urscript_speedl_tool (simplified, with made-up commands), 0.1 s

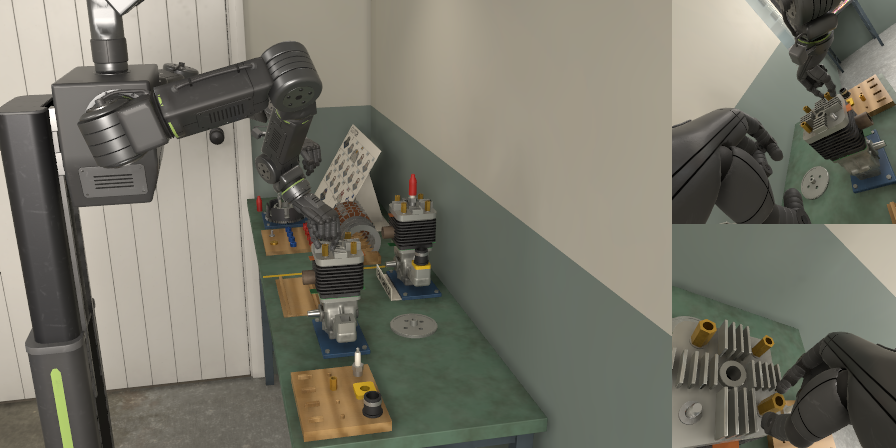R -32 542 1382, 4 100 -1, 89 -4 -44, 11, tips 12 23 104, 13 56 105, 6 37 60, -8 34 52, -19 34 48. L -83 463 1632, 17 95 -26, -51 31 80, 18, tips 14 -18 90, 14 -60 91, 5 -36 62, -8 -34 55, -18 -32 50. Base. Camera 776, -1 34 94, 100 2 0

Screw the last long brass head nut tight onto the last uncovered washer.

right: speedl(in_tool([-0.005, 0.010, -0.061, 0.04, 0.01, -0.09]), a=5)
right: rq_move(219)
right: set_thumb([0.000, 0.000, 0.000])
right: set_index([0.000, 0.000, 0.000])
right: set_middle([0.000, 0.000, 0.000])
right: set_ring([0.000, 0.000, 0.013])
right: set_little([0.000, -0.004, 0.013])
left: speedl(in_tool([0.000, 0.000, 0.000, 0.00, 0.00, 0.00]), a=5)
left: rq_move(197)
left: set_thumb([0.000, 0.000, 0.000])
left: set_index([0.000, 0.000, 0.000])
left: set_middle([0.000, 0.000, 0.000])
left: set_ring([0.000, 0.000, 0.000])
left: set_little([0.000, 0.000, 0.000])
set_base([0.000, 0.000, 0.00])
